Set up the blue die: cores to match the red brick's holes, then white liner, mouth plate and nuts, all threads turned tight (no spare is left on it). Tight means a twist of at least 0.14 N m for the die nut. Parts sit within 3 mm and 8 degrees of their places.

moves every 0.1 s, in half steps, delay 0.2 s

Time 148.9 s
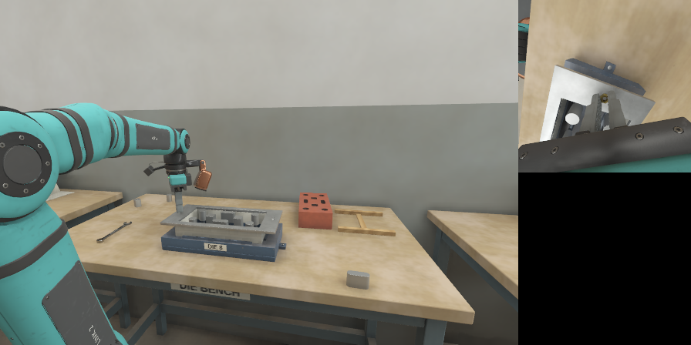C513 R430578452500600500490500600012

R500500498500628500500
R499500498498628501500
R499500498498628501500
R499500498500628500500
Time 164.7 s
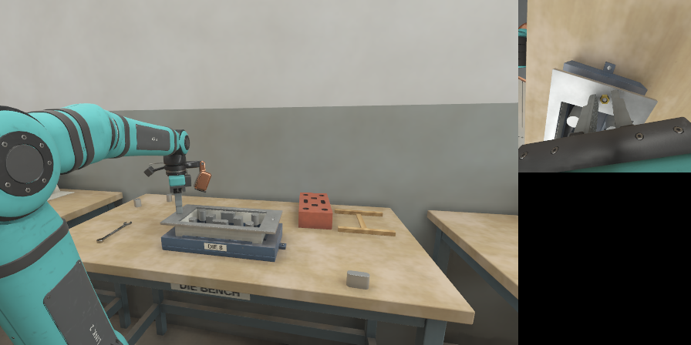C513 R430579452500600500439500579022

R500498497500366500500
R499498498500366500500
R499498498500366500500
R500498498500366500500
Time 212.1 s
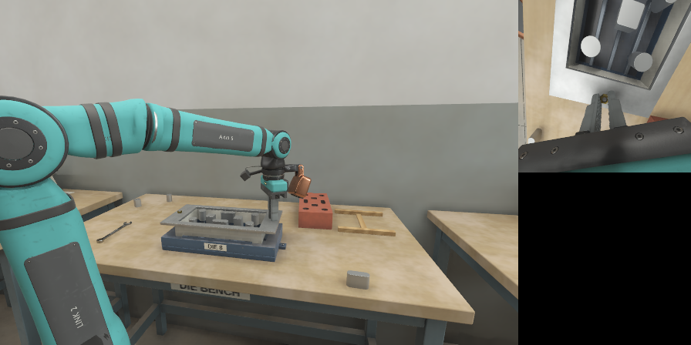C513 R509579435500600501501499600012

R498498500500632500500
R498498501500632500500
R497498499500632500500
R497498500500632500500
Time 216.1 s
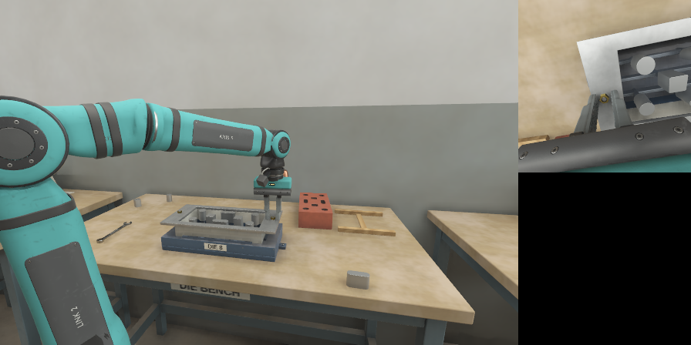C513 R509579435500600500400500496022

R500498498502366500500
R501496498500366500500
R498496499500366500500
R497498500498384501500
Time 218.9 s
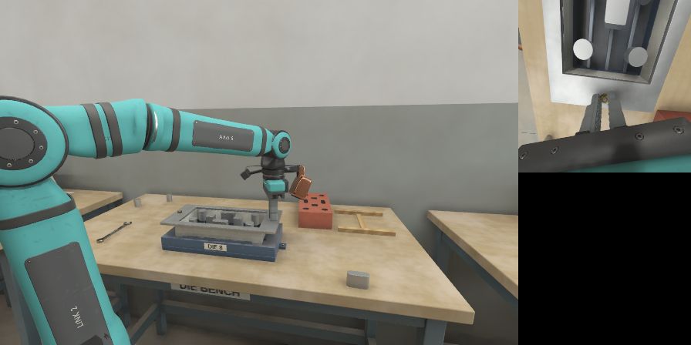C513 R509579435500600500516500599012

R498498501500630500500
R497498499500630500500
R497498500500632500500
R497498500500632500500
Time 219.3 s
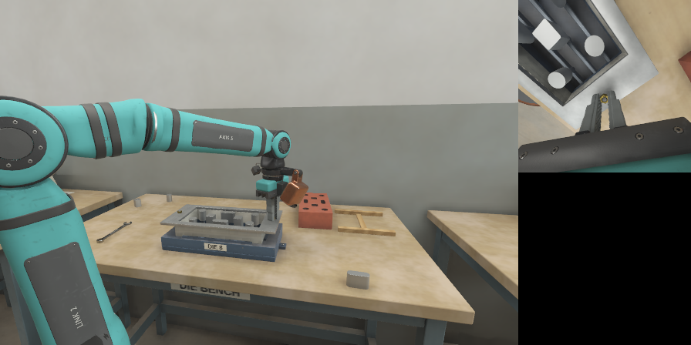C513 R509579435500600500576500565012

R498498499500632500500
R498498499500632500500
R498498500500632500500
R498498500500616502500
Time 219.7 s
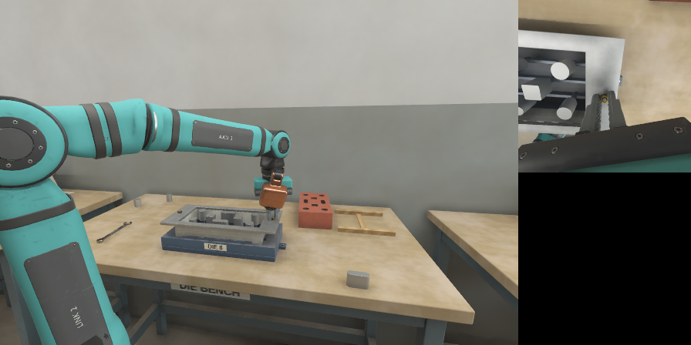C513 R509579435501600500598499479012

R498498501501574502500
hold
hold
hold
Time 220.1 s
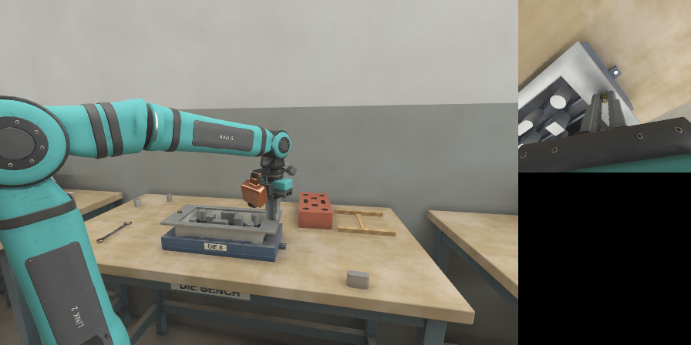C513 R509579435500600499580500440012

R497498500502500499510
hold
R499498498502496499500
R499498498500468500500
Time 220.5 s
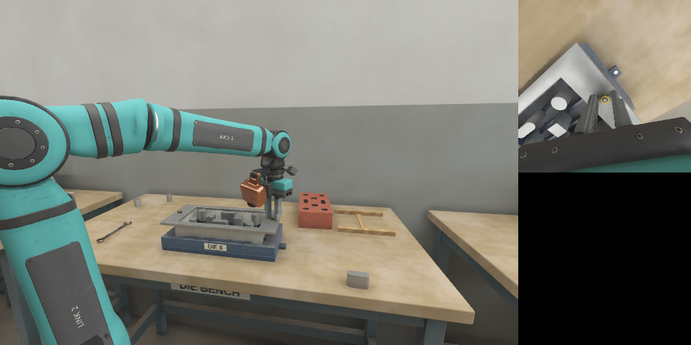C513 R508579435500600500580500440022

R499498498500430500500
R499498498500394500500
R499496498500376500500
R499496498500368500500
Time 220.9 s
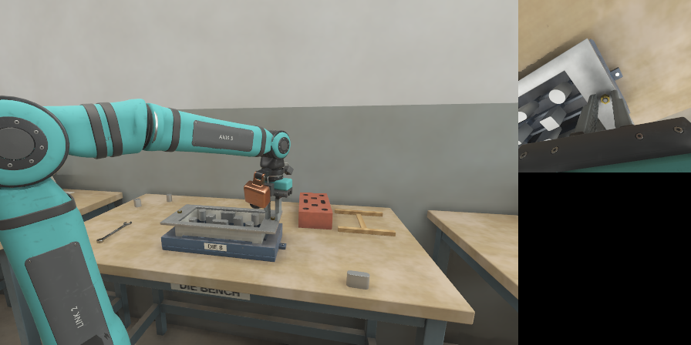C513 R509579435500600500596500471022

R498498498500366500500
R498498498500366500500
R498498499500366500500
R498498499501366498500
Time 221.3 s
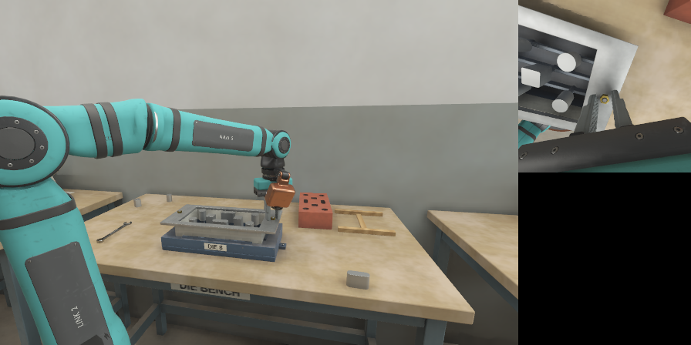C513 R509579435500600500581500558022

R499498499501364499500
R499498498502364499500
R499496498500366500500
R500498498500366500500
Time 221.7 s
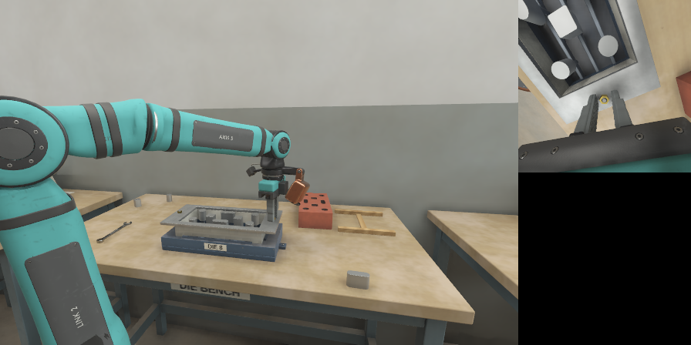C513 R509579435500600500521500598022

R498498498500366500500
R498498498502366500500
R498496499502366501500
R498496499500366500500
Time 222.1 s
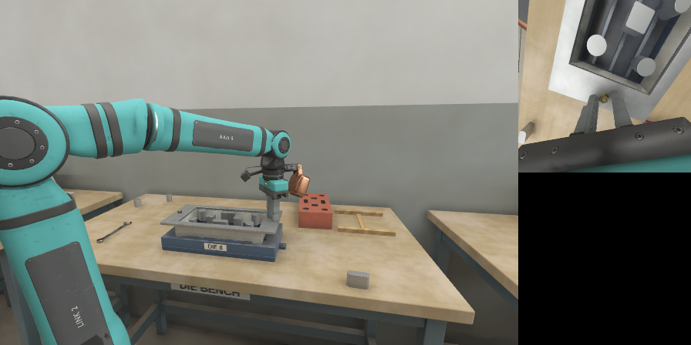C513 R509579435500600500443500582022

R499498499500366500500
R499498498500366500500
R499498498502366499500
R498498498502364500500
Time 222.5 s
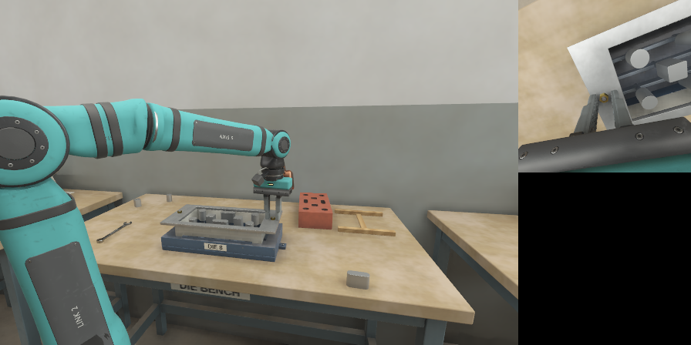C513 R509579435500600500400500503022

R498498498500364500500
R499498498500366500500
R499498497500366500500
R498498499500366500500
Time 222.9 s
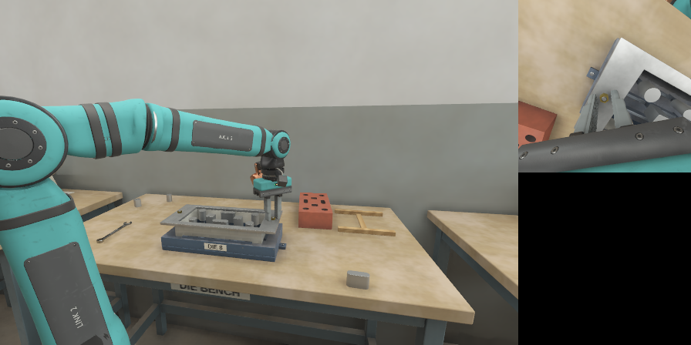C513 R509579435500600500424500435022

R499496498500392500500
R500496500500428500496
R499498498500464500500
hold
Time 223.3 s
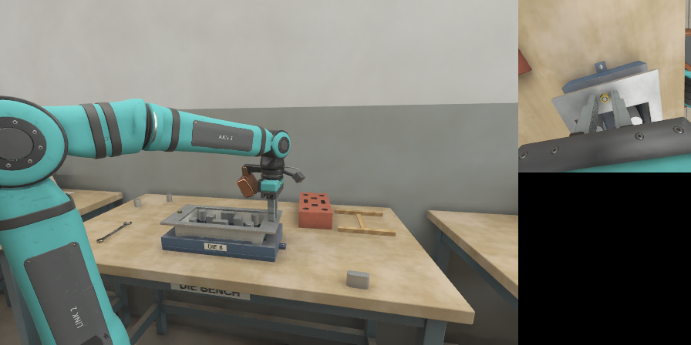C513 R509579435500600500482500402021

hold
R498498498500500500482
R498498498500524500500
R498498500500558500500
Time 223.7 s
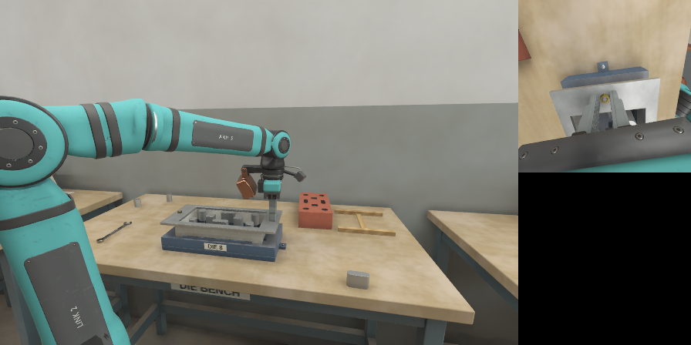C513 R509579435500600500488500401012

R498498500500594500500
R498498500500616500500
R497498499500628500500
R499498498500632500500
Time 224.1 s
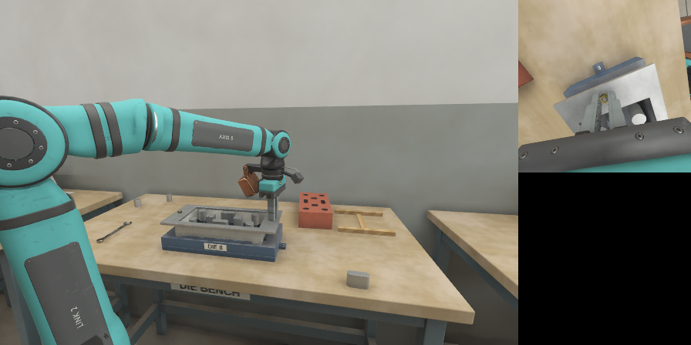C513 R509579435500600500437500423012

R499498499500632500500
R498498499500632500500
R498498499500632500500
R498498500500632498500
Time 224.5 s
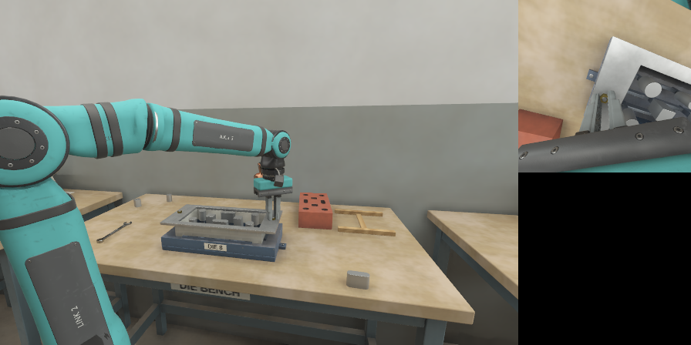C513 R509579435500600500400500493012

R498498500500632498500
R498498500500632500500
R497498499502632499500
R497498500502632499500
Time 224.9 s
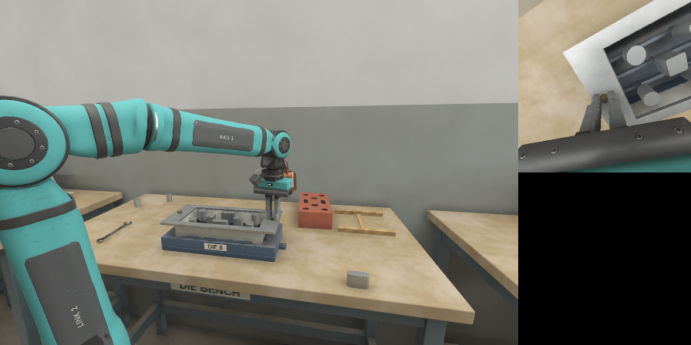C513 R509579435500600500420500560012

R498498499500632500500
R498498499500632500500
R498498499500632500500
R498498500500630500500
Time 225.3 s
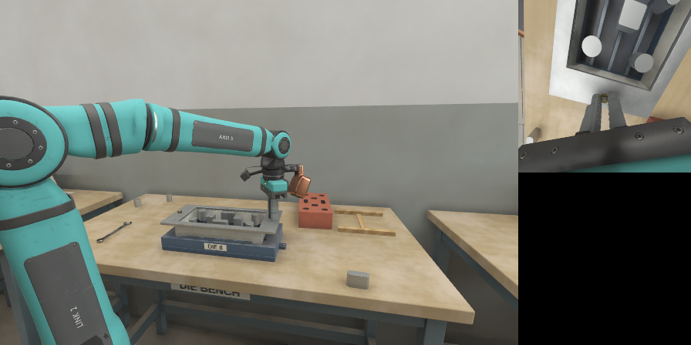C513 R509579435500600500489500599012

R498498500500630500500
R498498501500632500500
R497498499500632500500
R497498500500632500500
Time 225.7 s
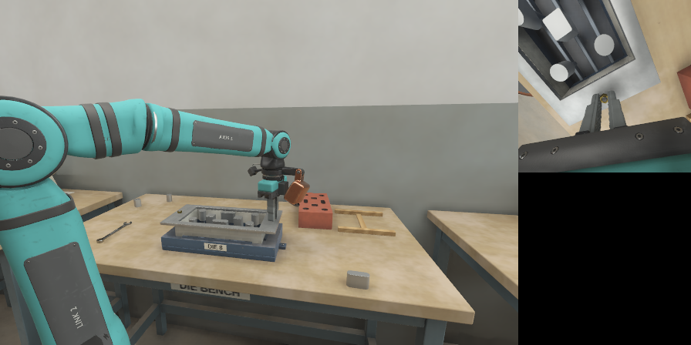C513 R509579435500600500565500576012

R497498500500632500500
R498498499500632500500
R498498499500632500500
R498498500502632502500
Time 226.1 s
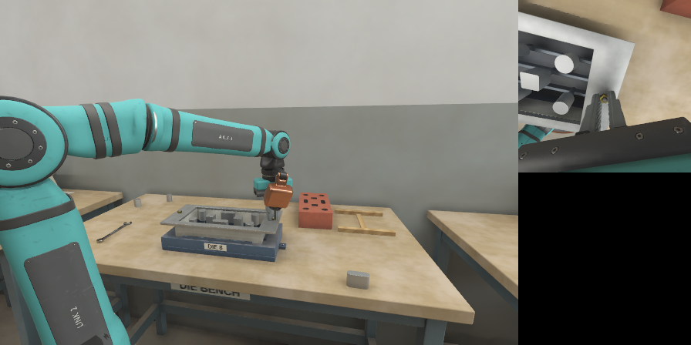C513 R509579435501600500600499505012

R498498500502608502500
R497498499501566502500
hold
R497498499500508500500
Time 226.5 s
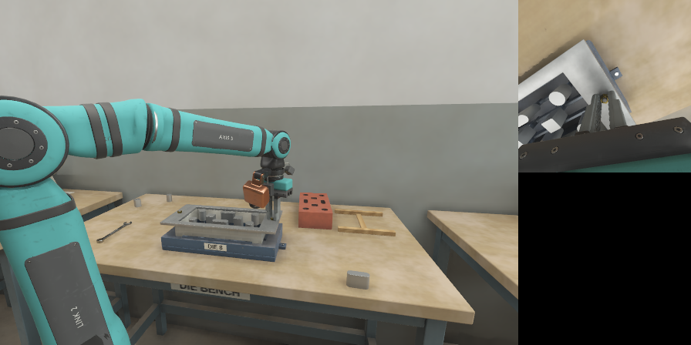C513 R509579435500600500582500443013

hold
hold
hold
R497498500500500500510
R497498500500500500509
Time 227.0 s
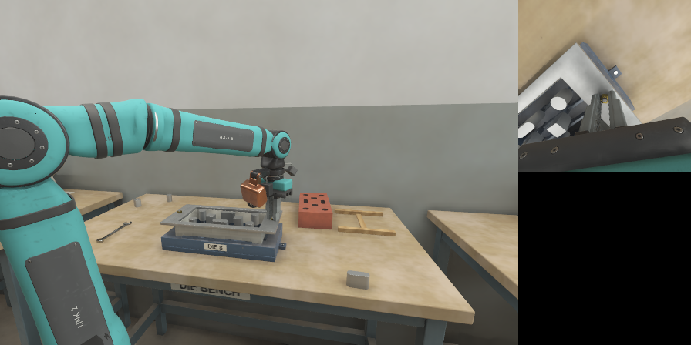C513 R509579435500600500580500440013

hold
hold
R499496498500480500500
R499498498500442500500
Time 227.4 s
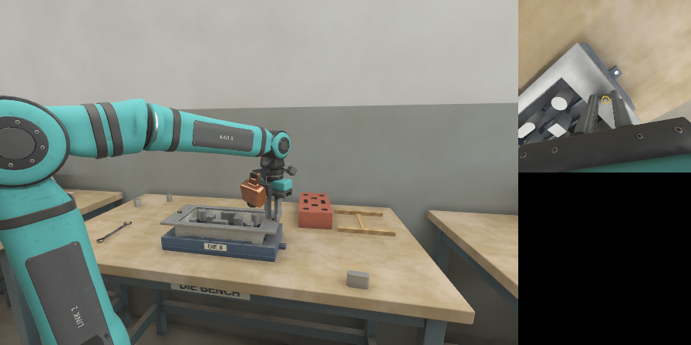C513 R509579435500600500580500440022

R499498498500406500500
R499498498500388500500
R499498498502382499500
R500498498502380500500
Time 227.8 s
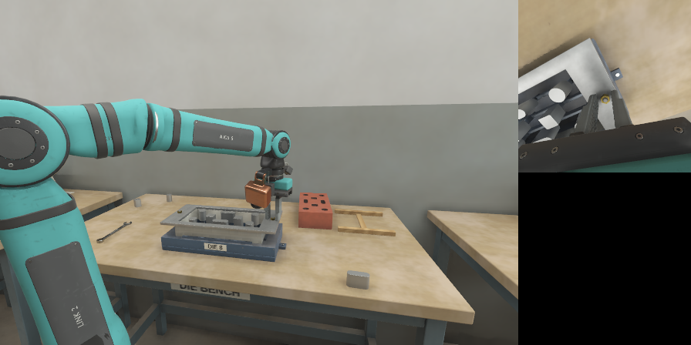C513 R509579435500600500597500474022

R498498498500378500500
R498498498500378500500
R498498499501378498500
R498498499501380498500
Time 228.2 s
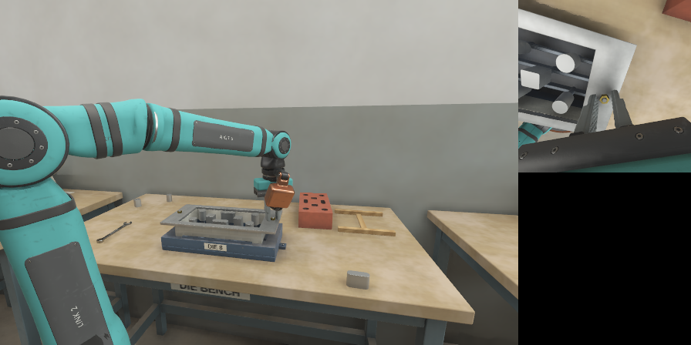C513 R509579435500600500584500554022

R499498499501380499500
R499498498500380500500
R499498498500396500500
R498500499500426500500
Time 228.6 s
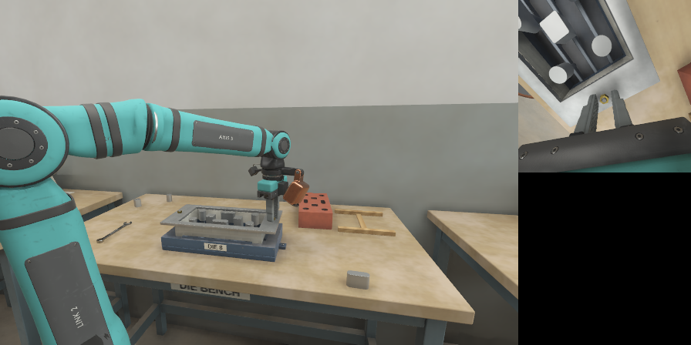C513 R509579435500600500534500594022

R498502498500460500496
R498502498500482500500
R498502498500494500478
hold
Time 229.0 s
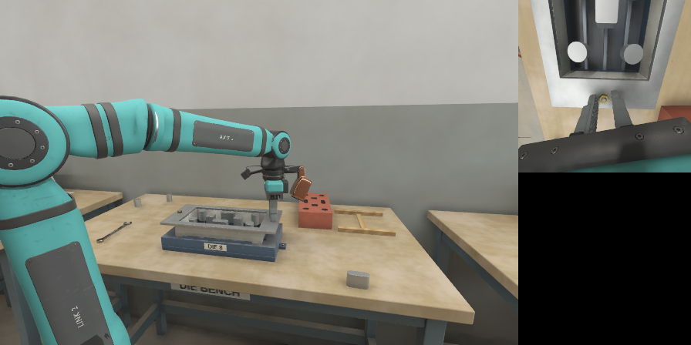C513 R509580435500600500491500600022

hold
R496502498500502500500
hold
hold
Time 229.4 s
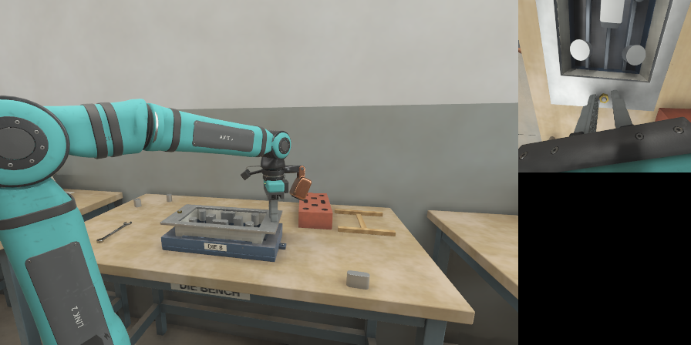C513 R509580435500600500490500599013

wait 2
R496502500500512500500
R496502500500522500500
R496502500500530500500
R496502500500534500500
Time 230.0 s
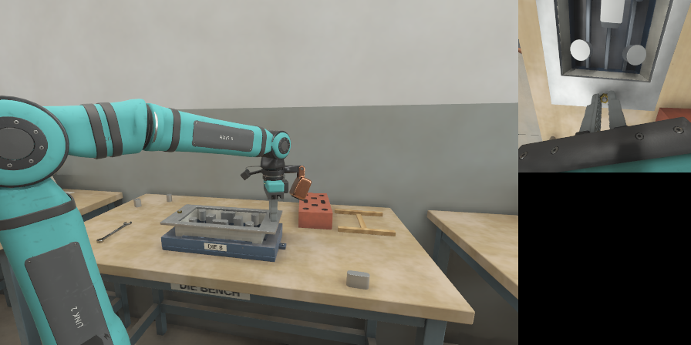C513 R509580435500600500493500600012

R498502500500534500500
R498502500500534500500
R498502500500534500500
R498502500500534500500
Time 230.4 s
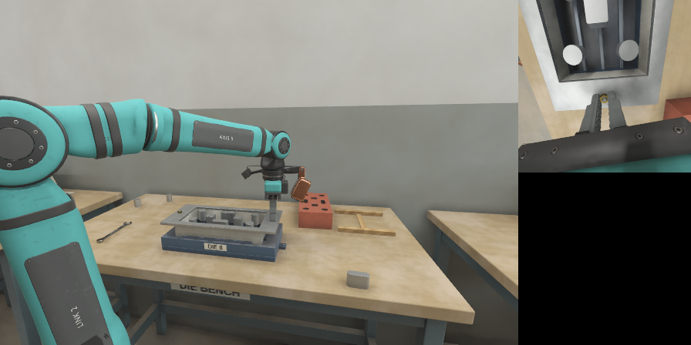C513 R509580435500600500510500599012

R498502500500536500500
R498502500500536500500
R498502501500536500500
R498502501500534500500
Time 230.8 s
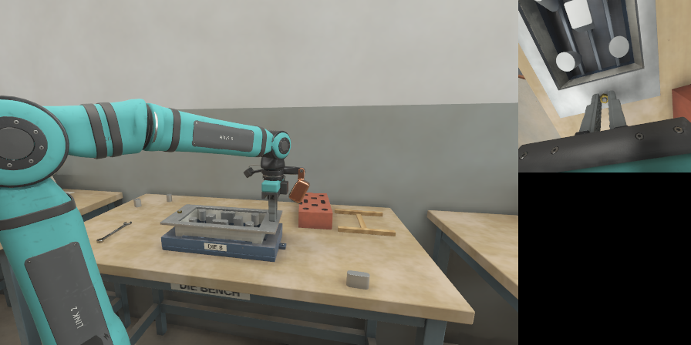C513 R509580435500600500529500596012

R497502499500534500500
R497502499500534500500
hold
R497502499500514500500
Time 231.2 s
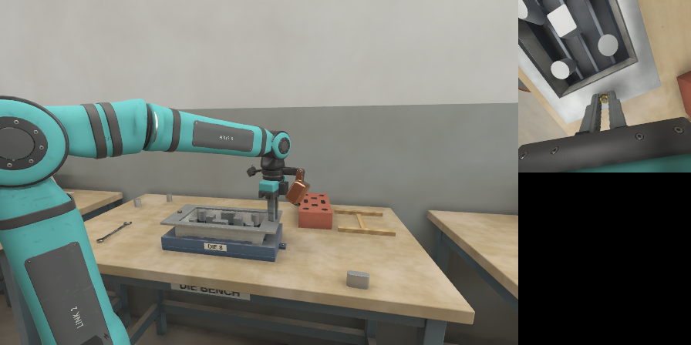C513 R509580435500600500548500588013

hold
hold
R497502499500516500500
R497502499500528500500
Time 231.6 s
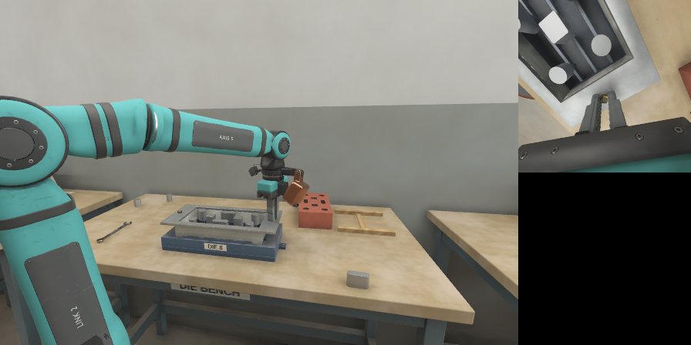C513 R509580435500600500552500585013

R499502498500538500500
R499502498500540500500
R499502498500540500500
R499502498500540500500
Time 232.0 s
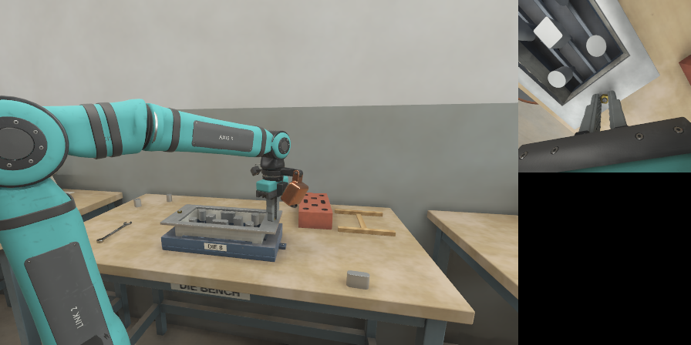C513 R509580435500600500563500577013

R499502499500540500500
R499502499500538500500
R498502499500528500500
hold
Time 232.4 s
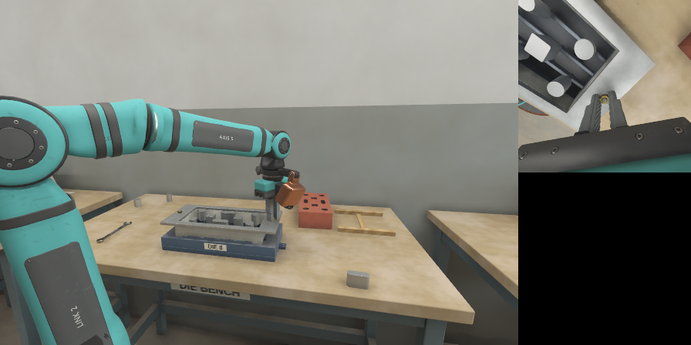C513 R509580435500600500581500559014

hold
hold
R498502499500502500513
hold
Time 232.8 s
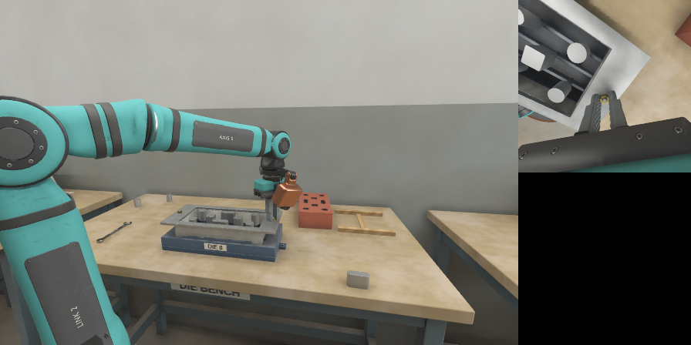C513 R509580435500600500584500554014

hold
hold
R498500499
R498488499
R497474501500498500500
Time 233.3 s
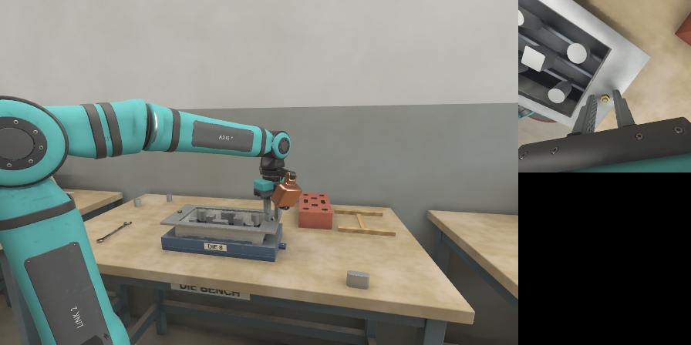C513 R509580435500600500584500554027

R485452502500480500500
R463440505500458500500
R437450510501428498500
R419472515500404500500
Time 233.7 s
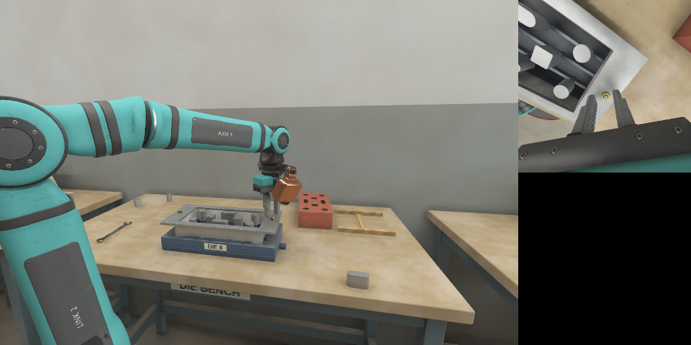C513 R506573436500600500578500562027

R408492518500388500500
R405496519500382500500
R402498518501380502500
R403498518501382502500
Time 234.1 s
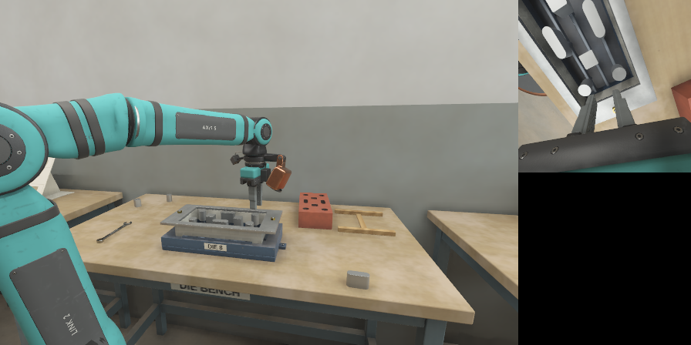C513 R491570439501600500526500597027

R403500519500382502500
R403498520502382502500
R403498519502382501500
R403498518502382501500
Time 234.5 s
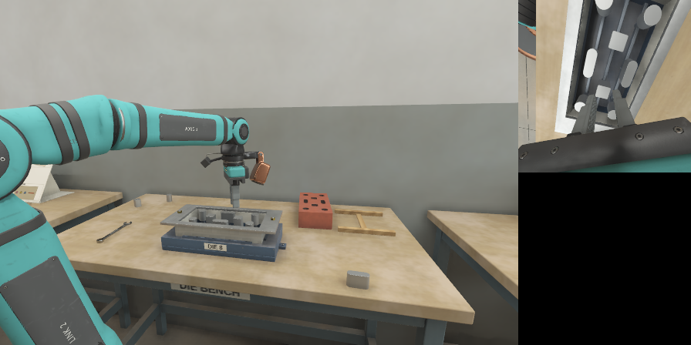C513 R474570442501600499454501589027

R404498520502382501500
R404498519500382503500
R404500519499382503500
R403502520501382502500
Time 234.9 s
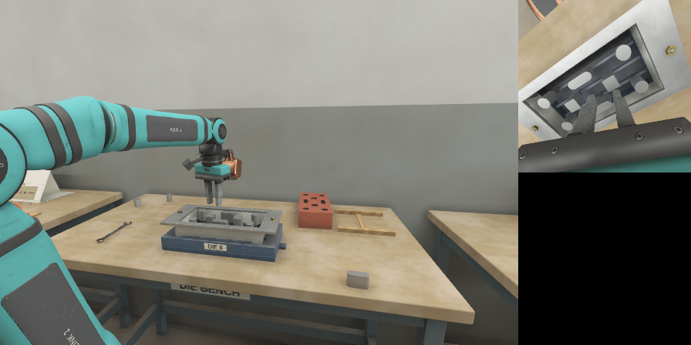C513 R457570446501600500407501536027

R404508520500382502500
R406514518500384502500
R415528517500396502500
R428540515501412503500
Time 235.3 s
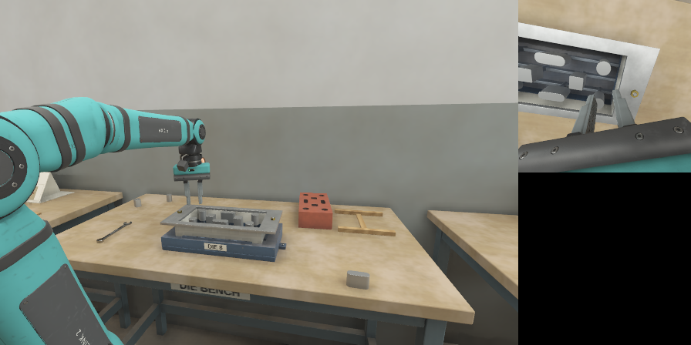C513 R439572450501600500410501456027

R453544509501442503500
R474538505500470503500
R492524500
R496510499501498501473
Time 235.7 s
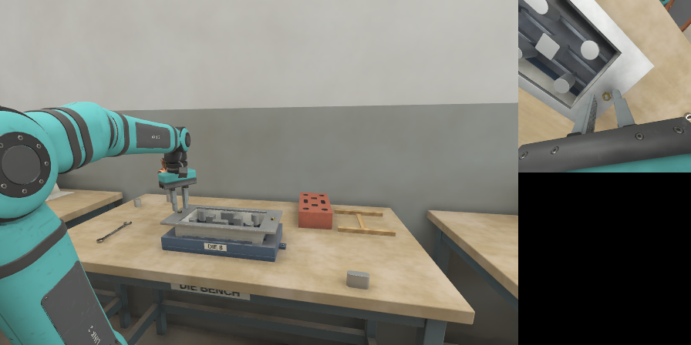C513 R431578452501600500429500429027

hold
hold
hold
hold
